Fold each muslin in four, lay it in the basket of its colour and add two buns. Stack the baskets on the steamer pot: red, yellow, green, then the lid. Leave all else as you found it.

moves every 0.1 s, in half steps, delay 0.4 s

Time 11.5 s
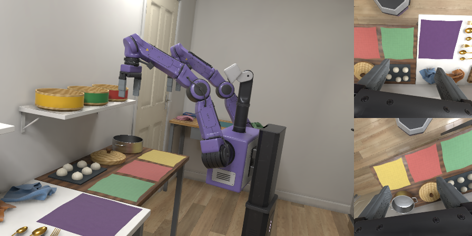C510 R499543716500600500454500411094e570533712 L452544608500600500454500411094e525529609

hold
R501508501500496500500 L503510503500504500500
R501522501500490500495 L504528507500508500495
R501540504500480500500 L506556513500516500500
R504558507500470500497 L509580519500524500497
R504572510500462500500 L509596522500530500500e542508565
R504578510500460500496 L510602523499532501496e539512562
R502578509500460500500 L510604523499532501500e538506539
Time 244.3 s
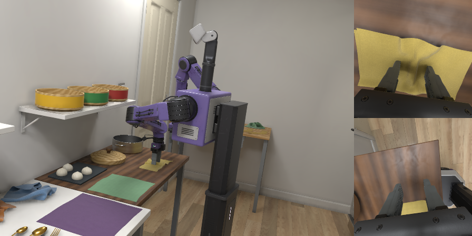C510 R511637786503600509595500470044e515503751 L484658737500600500534500594052e455574664

hold
hold
L499504499500500500490
L499504499500500500490
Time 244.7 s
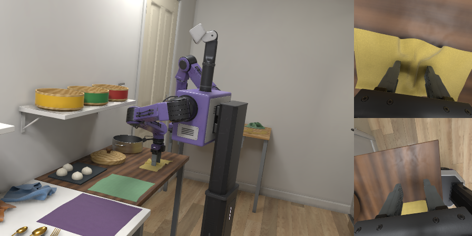C510 R511637786503600509595500470044e515503751 L484660737500600500534500594051e455575664

hold
L500504500
L500504500500500500493
hold
hold
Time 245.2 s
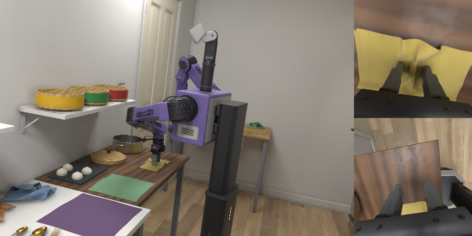C510 R511637786503600509595500470044e515504751 L484660737500600500534500594042e455575664

hold
L500504500500500500492
hold
hold
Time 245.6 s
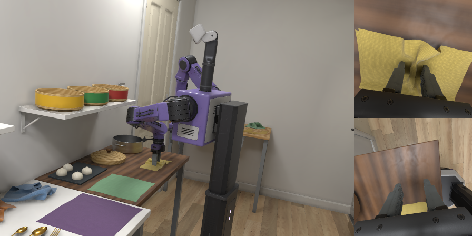C510 R511637786503600509595500470044e515503751 L484660737500600500534500594035e455575664

L499504499
L499504499500500500492
hold
hold
hold
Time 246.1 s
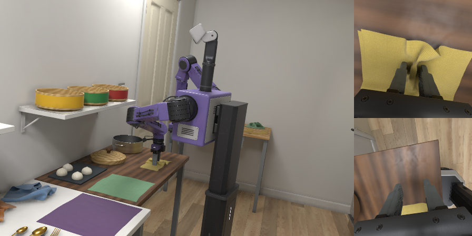C510 R511637786503600509595500470044e515503751 L484660737500600500534500594027e455575664

L500504500500500500492
hold
hold
hold
